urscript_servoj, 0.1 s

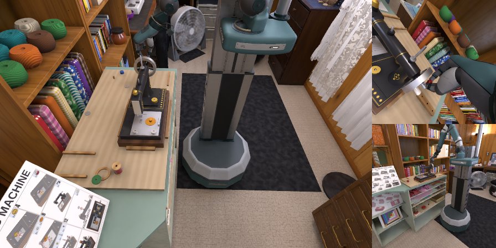R joints 82 22 134 -15 -8, 137 -451 1111, -8 -4 -100, 25 -97 2, 1, tips 16 35 124, 17 57 125, 6 45 63. Torso joints 838. Base. Camera 973 -258 1606, -66 0 -75, -2 100 2
servoj([1.4239, 0.3814, 2.3420, -0.2556, -0.1351])
rq_move(252)
set_thumb([0.016, 0.035, 0.124])
set_index([0.017, 0.057, 0.125])
set_middle([0.006, 0.045, 0.063])
set_torso([0.838])
set_base([0.000, 0.000, 0.0000])

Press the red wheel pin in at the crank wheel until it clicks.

servoj([1.4231, 0.3911, 2.3399, -0.2631, -0.1343])
rq_move(255)
set_thumb([0.018, 0.051, 0.119])
set_index([0.019, 0.042, 0.119])
set_base([0.000, 0.000, -0.0002])
